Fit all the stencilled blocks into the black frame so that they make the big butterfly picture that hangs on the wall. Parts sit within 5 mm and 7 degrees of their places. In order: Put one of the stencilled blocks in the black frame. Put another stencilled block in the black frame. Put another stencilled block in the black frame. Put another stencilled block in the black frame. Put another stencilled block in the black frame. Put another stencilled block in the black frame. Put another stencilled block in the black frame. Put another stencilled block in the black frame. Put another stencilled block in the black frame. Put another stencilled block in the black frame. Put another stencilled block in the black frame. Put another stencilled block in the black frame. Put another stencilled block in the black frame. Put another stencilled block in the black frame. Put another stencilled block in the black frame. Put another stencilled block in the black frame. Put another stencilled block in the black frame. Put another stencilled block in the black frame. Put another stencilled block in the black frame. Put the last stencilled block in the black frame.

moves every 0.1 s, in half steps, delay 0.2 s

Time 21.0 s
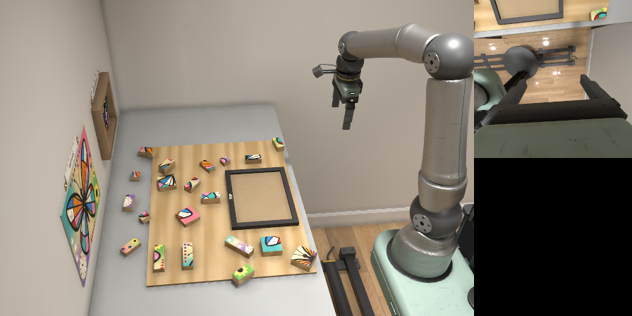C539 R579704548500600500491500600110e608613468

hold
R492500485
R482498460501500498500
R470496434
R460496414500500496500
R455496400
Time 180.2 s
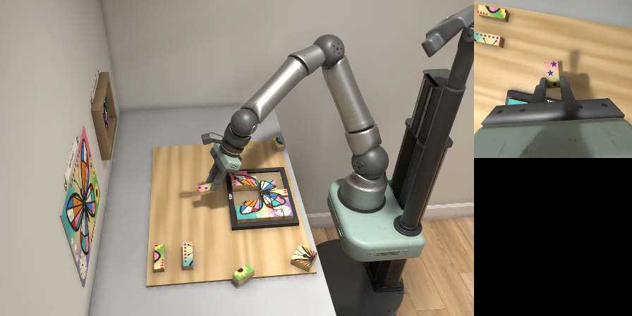C539 R486747522458590487468499595026e578665584

R598500577501520498500e593516578
R598502578500518500500e601520571
R594510572500516500500e602524560
R575520556500512500500e579522543
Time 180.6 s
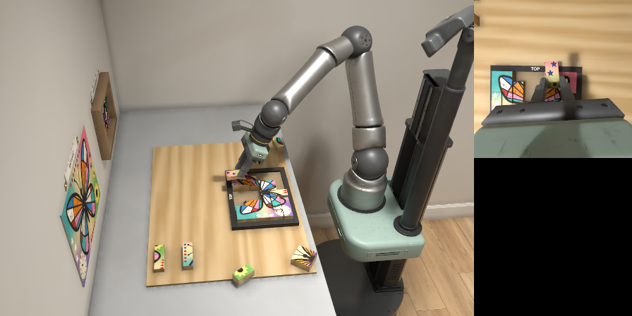C539 R508748539456590493484500599026e600666597

R551528538500508500500e550516524
R524524518e524506510
R507514508
R501506503
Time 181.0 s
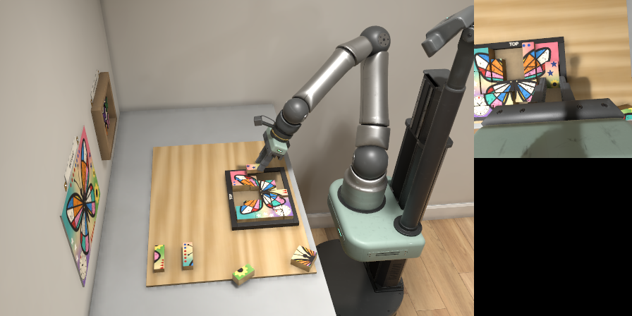C539 R520753547456590496491500600026e612669603

R500502500
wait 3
R500500500
R503502499
R504506500500502500500
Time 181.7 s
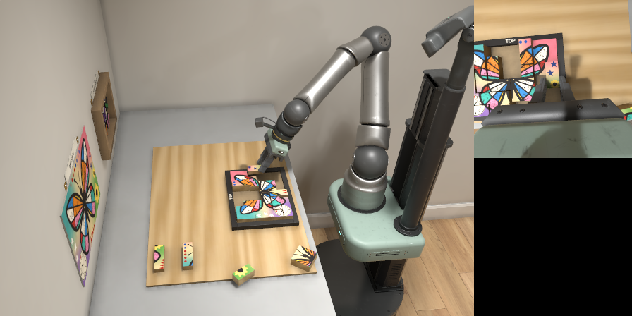C539 R520754548456590496491500600026e612669603

R502510501
R500510500
R500510500
R499510497
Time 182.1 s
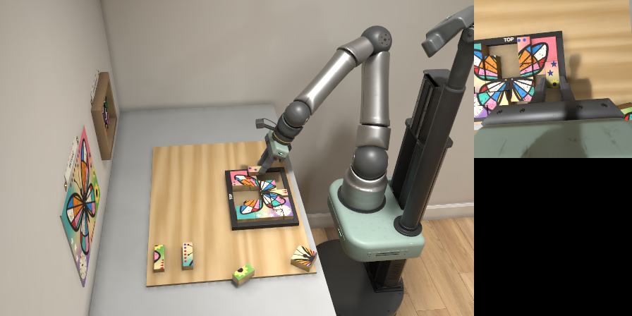C539 R521756548456590497492500600026e612668602

R498510499
R500510500
R499508502
R495506502
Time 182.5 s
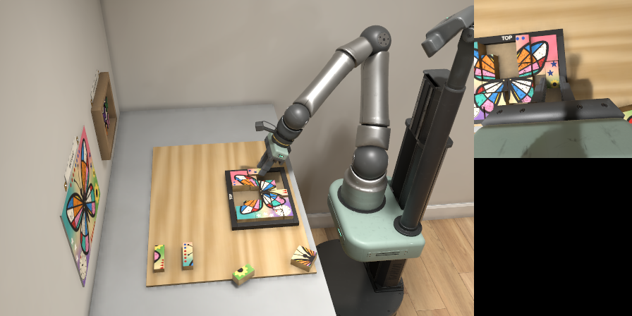C539 R521758548456590496492500600026e611667601

R495504502
R497504501
R500502500
hold
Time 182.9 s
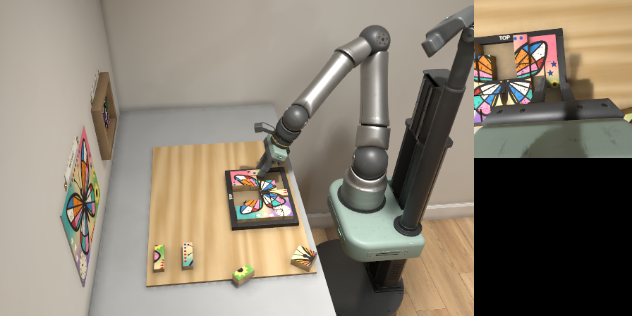C539 R520759548456590497492500600026e610667600

hold
R500500500500500500510
R500500500500500500508
hold
hold
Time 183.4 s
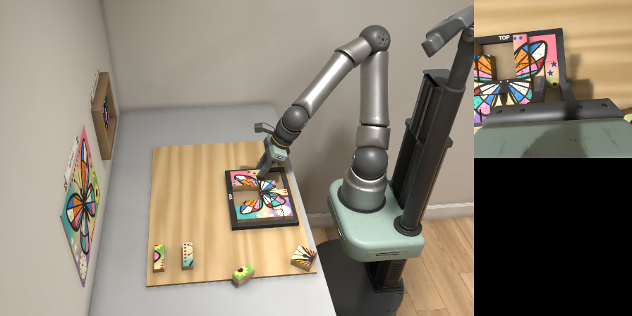C539 R520759548456590497492500600034e610667600

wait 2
R500484500
R497468496501500498506
R485460486500508496500
R469462467500516491500
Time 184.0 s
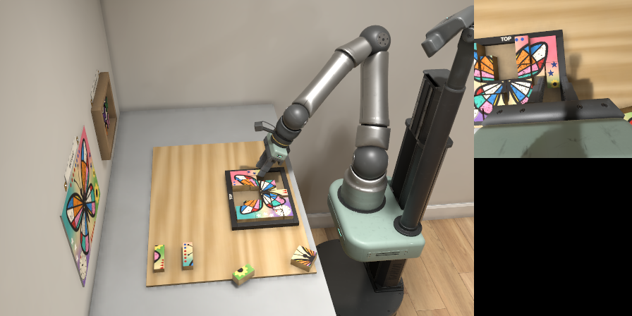C539 R520756548456590497492500600040e611668601

R450474447501524485500
R437488436500528482500e418448376
R442494441499528484500e432460378
R456496454497526488500e445480407
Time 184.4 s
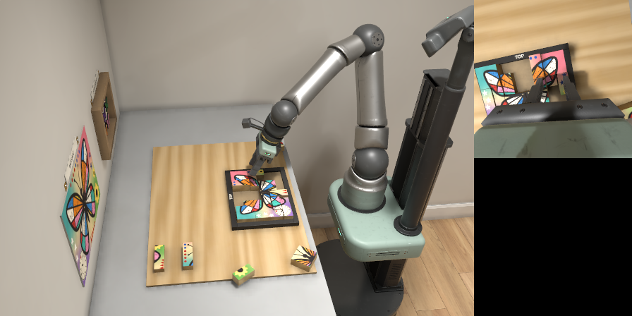C539 R509750537466594503508500600040e597659584

R462500459497522488500e446494436
R464500460497522488500
R457500455494528486500
R452502448491534482500
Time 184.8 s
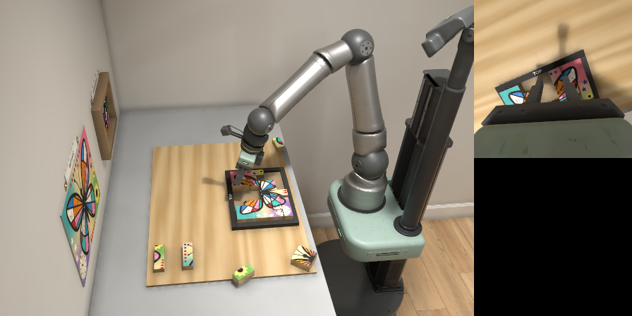C539 R500749528477597507527500596040e584658569

R448502442492538480500
R444502433489544477500
R439502424484552474500e386566478
R434502421478554476500e397570474
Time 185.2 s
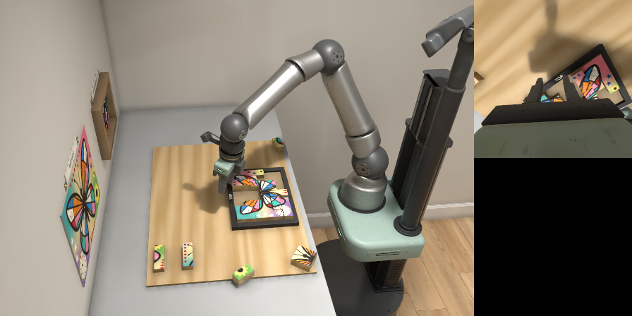C539 R489749515494600504554500584040e561667567

R433500419476554480500e412568466
R426500415474554481500
R420500412472554484500
R418498412475550488500
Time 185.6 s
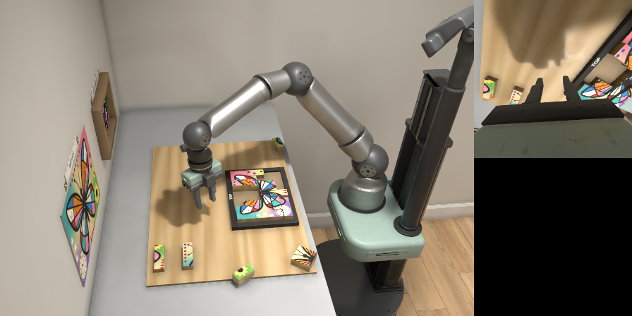C539 R473750497510598485584500554040e540683559

R419498410475544492500
R416504413478538496500
R419512419481534498500
R439522437485526499500
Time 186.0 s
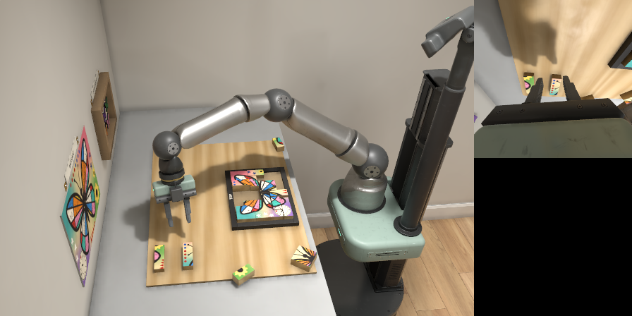C539 R456750478509593465597499523040e528699545

R462526464490516502500
R480520486
R492512494496502503500
R498504499
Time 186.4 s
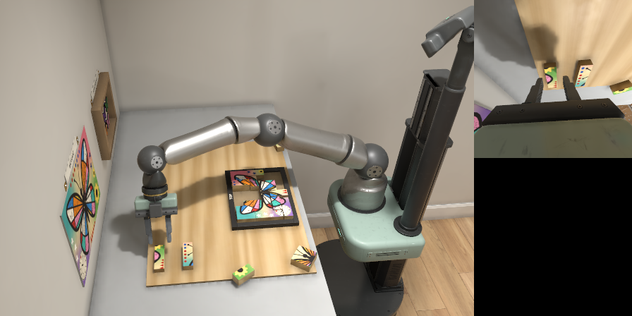C539 R446755468505590457600499510040e523709536

hold
hold
hold
hold
R500510500
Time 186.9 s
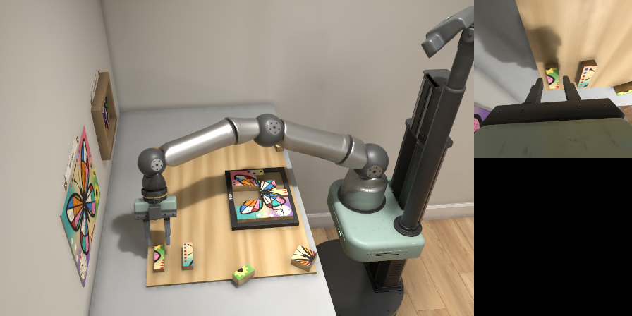C539 R446756468504590456600500509040e523708537

R500518500
R500522500
R500520500e494508508
R499516502e494508508
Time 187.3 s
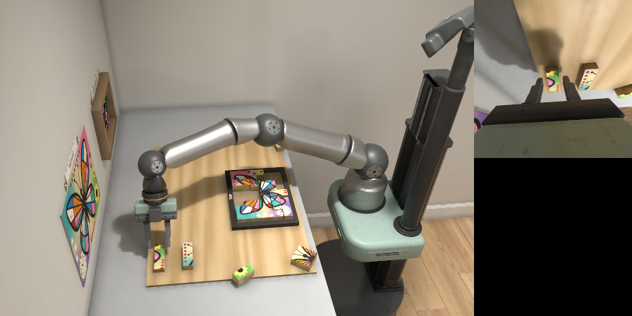C539 R446759468504590456600500509040e523709538

R499508502
R501502498
hold
R500500500
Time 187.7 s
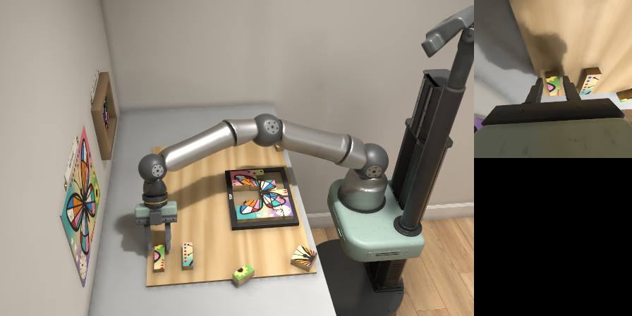C539 R446761468504590456600500509040e522710539

R500500500500500500480
hold
hold
hold
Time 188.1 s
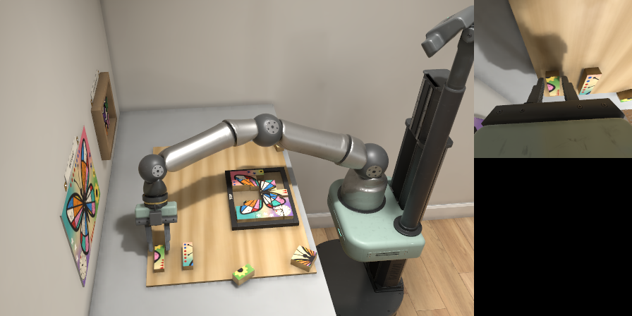C539 R446761468504590456600500509026e522710539

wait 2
R500492500
R501480503
R509456509
R521436517
R548436539
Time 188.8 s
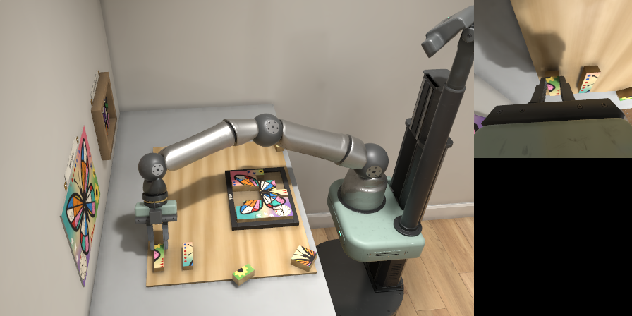C539 R447758468504590456600500509026e523707539

R572450562e551410596
R590470577e564410607
R594490577e573420597
R596498578e579428585
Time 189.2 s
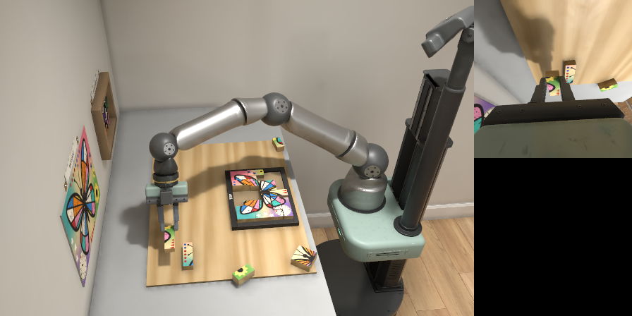C539 R458746479503590456600501509026e534689557

R595500579e584436574
R597502580e591442564
R597502580e596448555
R596500578e600452546
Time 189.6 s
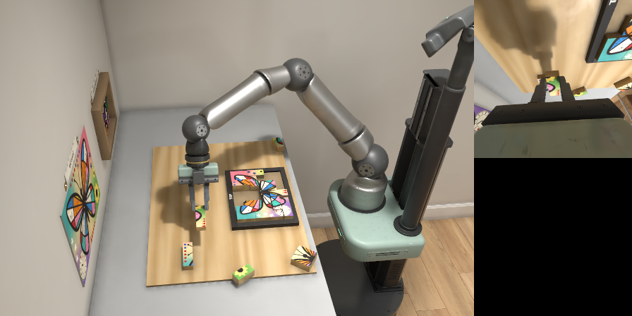C539 R479745496503590456600501509026e553675573

R595500579501500498500e602454536
R593500578e604460528
R590500575
R584500570
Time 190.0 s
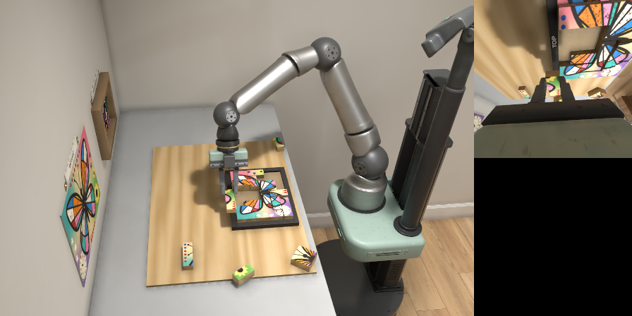C539 R500746513503590456600501509026e576664582

R580500565
R581502566e588498534
R586504570e591514560
R580510570
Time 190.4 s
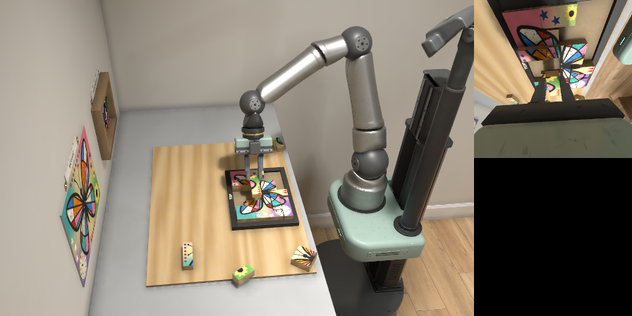C539 R519746528503590457600500509026e598660585

R561520552
R536522531
R515516514
R505510504
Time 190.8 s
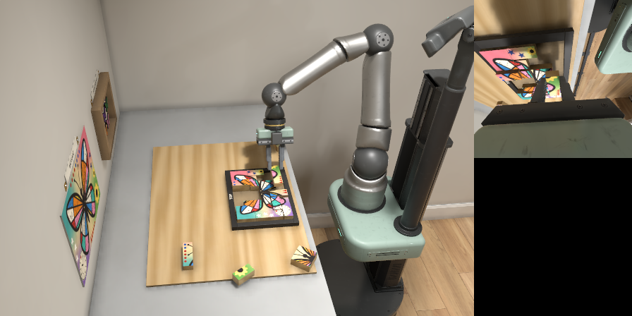C539 R534749540504590456600500509026e612663594

hold
hold
hold
hold
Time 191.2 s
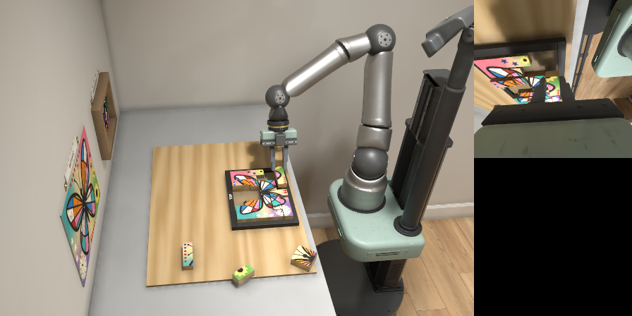C539 R535751541504590456600500509026e612664594

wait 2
R501504498
R500508496
R499510497
R500510500
R500510500
R500510500
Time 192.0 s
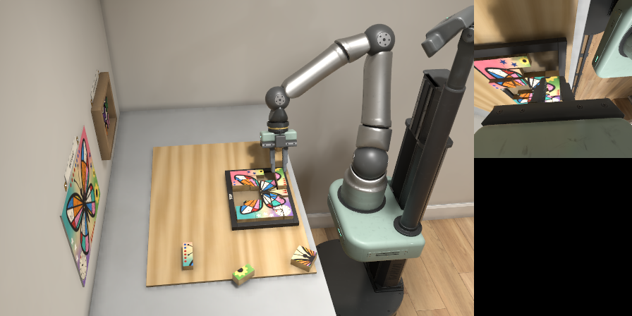C539 R535753541504590456600500509026e611663594

R500510500500502500500
R500512500
R500512500
R500512500
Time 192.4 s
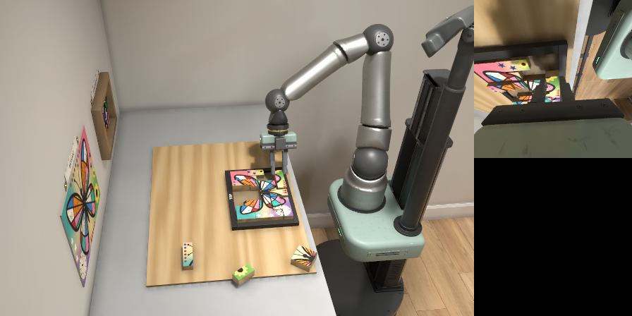C539 R535755541504590456600500508026e610663594

R500510500
R500510500
R500510500
R500508500
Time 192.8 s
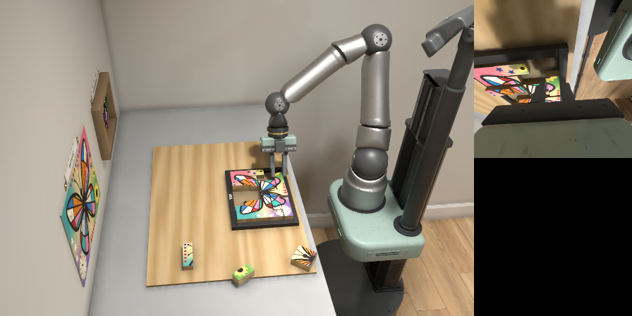C539 R535758541504590456600500508026e608663594

R502506501
hold
hold
hold
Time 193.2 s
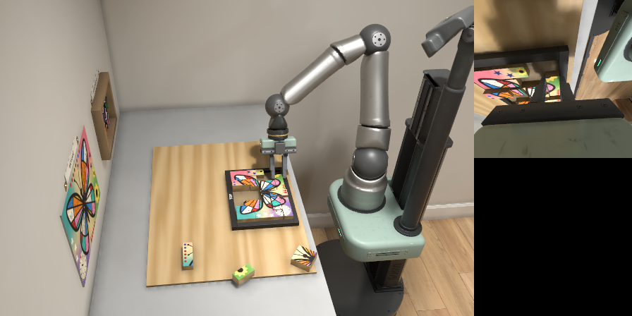C539 R535759541504590456600500508026e608664594

R501500498500500500510
R501500498500500500508
hold
hold
hold
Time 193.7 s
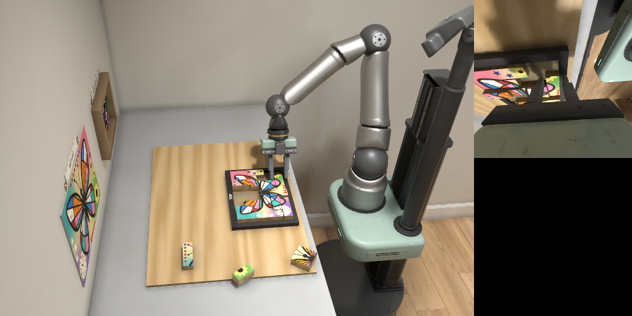C539 R535759541503590456600500508034e608664594

hold
R500488500
R496472498500500500506
R484460483503500499500
R467456462506500501500
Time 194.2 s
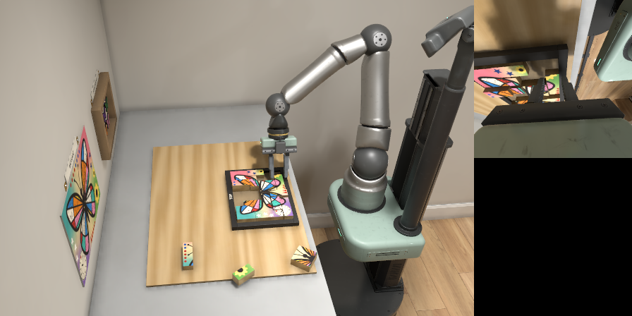C539 R535756541503590456600500508040e609663593

R446468436508500502500
R431484422509500500500
R431494422511500501500
R443498435510500503500e432496452
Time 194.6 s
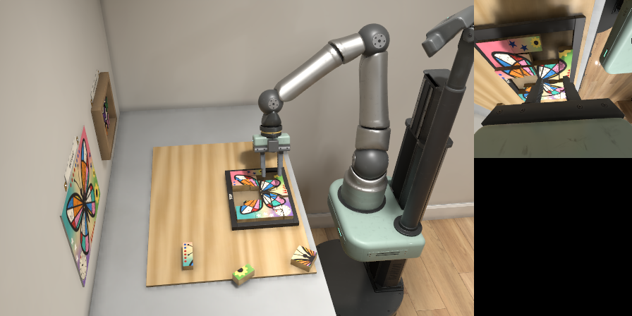C539 R524750528504592462600500508040e599658580

R445500440510500503500e429510481
R443502439511500501500e424514483
R445502435513500502500e422516473
R443502435514500503500e422522469
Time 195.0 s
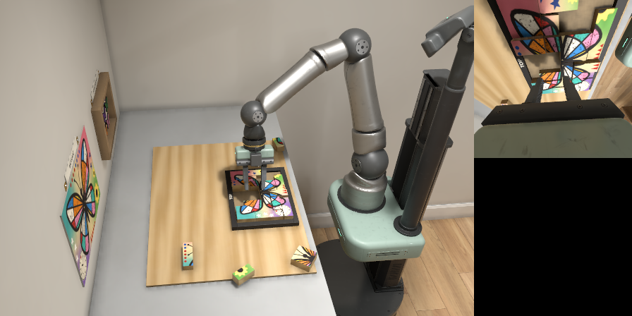C539 R511749514503595469600499508040e583659573

R436502427516500503500e412530462
R429502421516500503500
R426500415517500502500
R423500412517500502500
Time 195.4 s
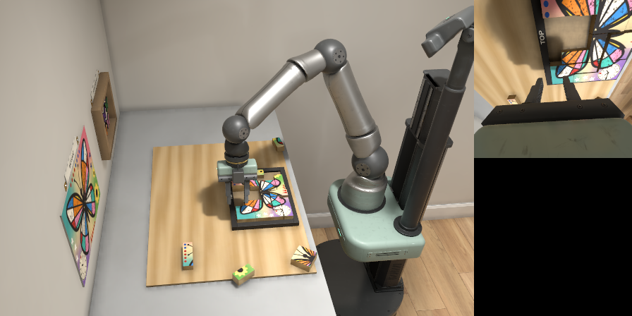C539 R497750499502598481600500508040e563666564

R422502409516498503500
R422502409514498503500e416570408
R422506409513500502500e424580401
R426514415512500503500e437586396
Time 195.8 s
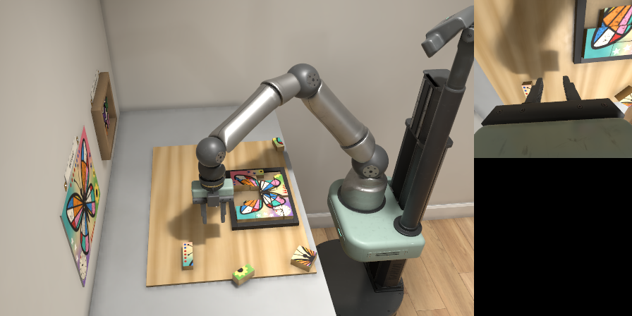C539 R480750479501600493600499509040e543679546

R445522434507500503500
R463530458504500502500
R481522480
R493514492
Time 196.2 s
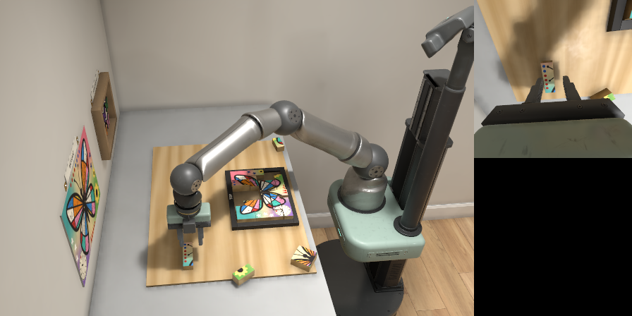C539 R467754465500600500600500508040e533695527

R498506499
hold
hold
hold
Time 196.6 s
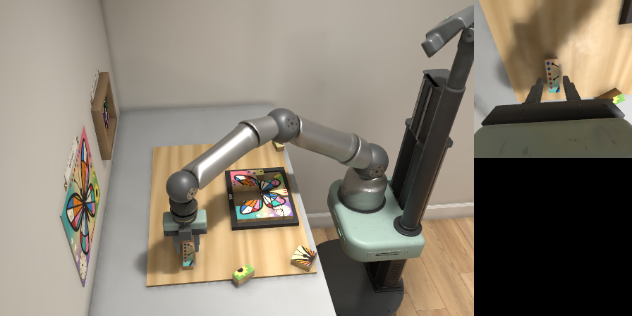C539 R466757464500600500600500508040e532696526

hold
R500510500500498500500
R500520500
R500524500
R500522500
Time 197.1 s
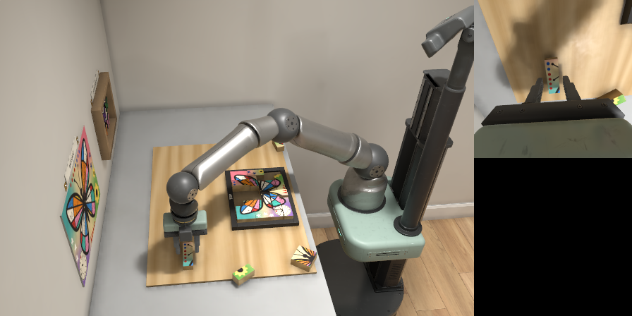C539 R466759464500600500600500509040e532697526

R500516500
R500510500
hold
hold
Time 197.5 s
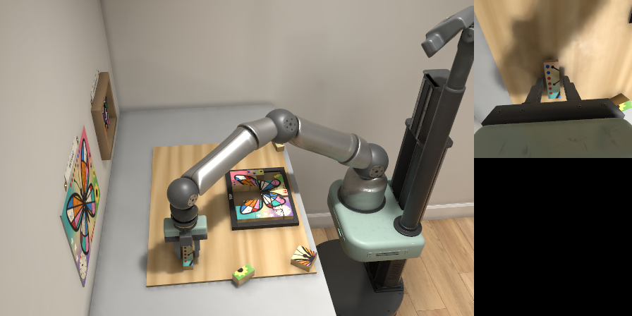C539 R466762464500600500600500509040e531697527

R500500500500500500480
hold
hold
hold
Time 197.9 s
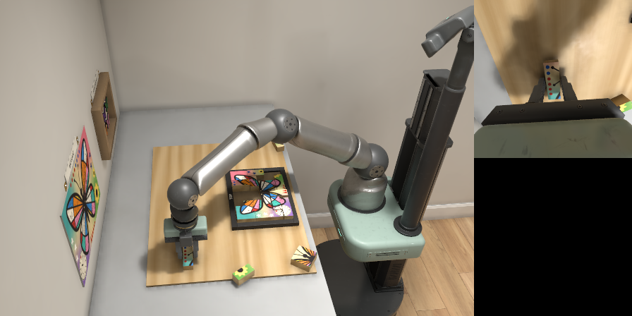C539 R466763464500600500600500509026e531697527

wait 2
R500492500
R502480501
R505458507
R511440519
R527438544
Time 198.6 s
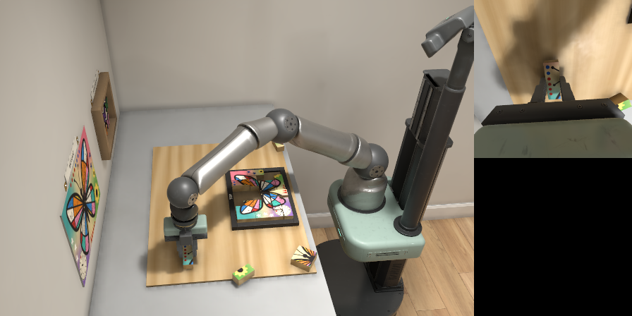C539 R467759464500600500600500509026e532695527

R545450568e538432572
R557468585e548428585
R560486591e557432583
R561496594e564436575
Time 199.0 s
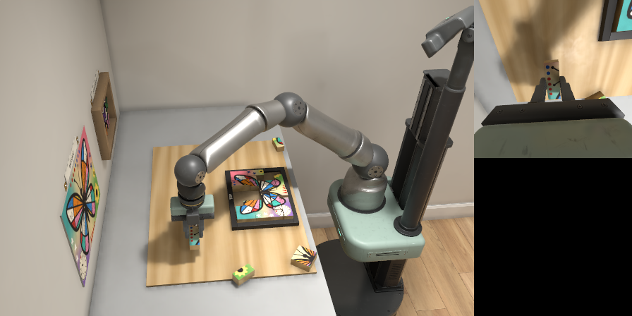C539 R474747475499600500600501509026e541682540

R561500594e571442565
R561500594e576446555
R561500594e580450546
R558506591e581456535
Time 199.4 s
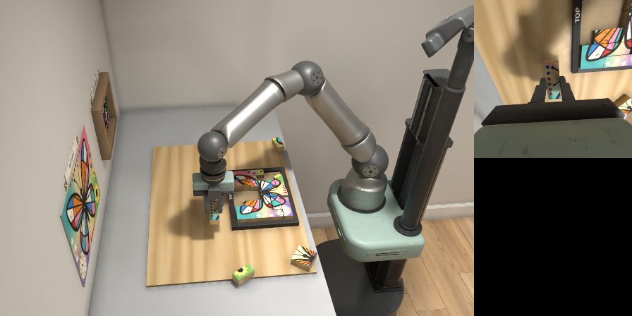C539 R486747493499600500600501509026e553671553

R553512583e575466523
R541518562e554478513
R526522539
R511518519
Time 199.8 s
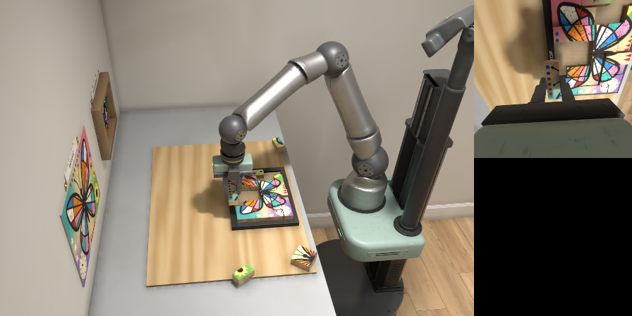C539 R500749515499600500600501509026e573660561

R504512506
hold
hold
hold
